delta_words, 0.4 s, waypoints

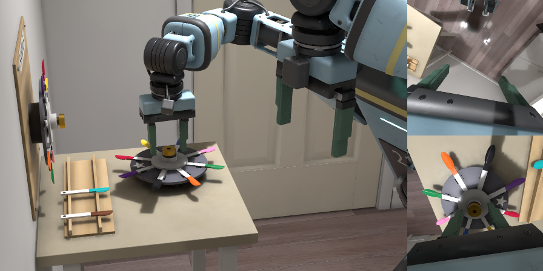R -75 666 1300, 0 100 0, -96 0 -30, 55. L 152 413 857, 0 100 0, 53 0 -85, 110. Base. Camera 735, 0 44 90, 100 0 0

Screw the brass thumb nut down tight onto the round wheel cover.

R up 15 near 1 tipaway 0 L right 0 B500500500
